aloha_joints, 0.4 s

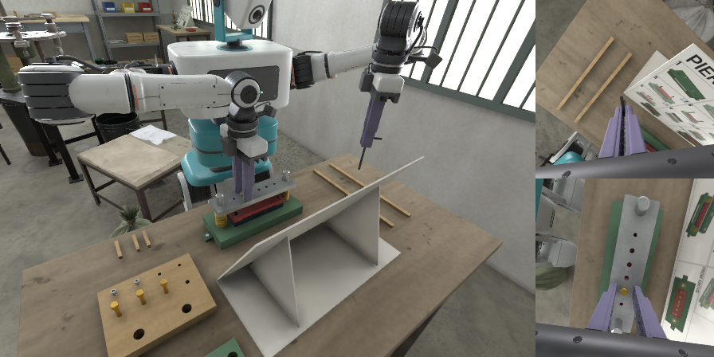R joints 106 31 -95 123 -77 85 -8, 328 -83 111, 0 0 -100, 98 17 0, 29. L joints 117 47 -89 105 113 -104 -63, 411 212 238, 1 0 -100, 83 -56 1, 4. Torso joints 309. Base. Camera 836 -284 539, -72 38 -58, 44 90 4
[2.036, 0.823, -1.561, 1.830, 1.969, -1.817, -1.108, 0.03, 1.855, 0.535, -1.655, 2.154, -1.335, 1.491, -0.145, 0.23, 0.309, 0.000, 0.000, 0.000]

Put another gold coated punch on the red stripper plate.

[2.037, 0.823, -1.561, 1.829, 1.969, -1.817, -1.108, 0.00, 1.893, 0.557, -1.612, 2.134, -1.273, 1.538, -0.179, 0.23, 0.309, 0.000, 0.000, 0.000]
